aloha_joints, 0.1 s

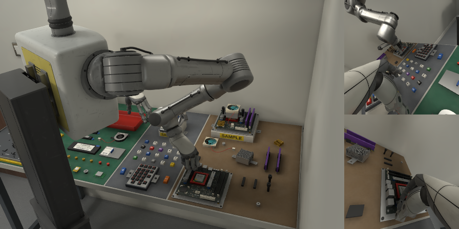R joints 75 25 -121 123 72 -88 -144, 370 -160 36, 0 -3 -100, -9 -100 3, 2, tips 17 38 123, 19 65 125, 7 47 80, -11 43 71. L joints 27 72 -65 139 58 -42 -11, 378 193 133, 0 0 -100, -14 99 -1, 104, tips 9 10 133, 25 -112 135, 7 -113 135, -11 -113 131. Torso joints 907. Base. Camera -307 -903 880, 54 67 -51, 75 -66 -7
[0.470, 1.255, -1.129, 2.435, 1.005, -0.729, -0.197, 1.00, 0.009, 0.010, 0.133, 0.025, -0.112, 0.135, 0.007, -0.113, 0.135, -0.011, -0.113, 0.131, 1.305, 0.443, -2.119, 2.143, 1.252, -1.539, -2.505, 0.02, 0.017, 0.038, 0.123, 0.019, 0.065, 0.125, 0.007, 0.047, 0.080, -0.011, 0.043, 0.071, 0.907, 0.000, 0.000, 0.000]

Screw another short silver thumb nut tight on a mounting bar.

[0.471, 1.255, -1.129, 2.435, 1.005, -0.729, -0.197, 1.00, 0.009, 0.010, 0.133, 0.025, -0.112, 0.135, 0.007, -0.113, 0.135, -0.011, -0.113, 0.131, 1.305, 0.444, -2.120, 2.143, 1.251, -1.539, -2.505, 0.00, 0.020, 0.063, 0.111, 0.024, 0.041, 0.110, 0.007, 0.047, 0.076, -0.011, 0.043, 0.068, 0.907, 0.000, 0.000, 0.000]
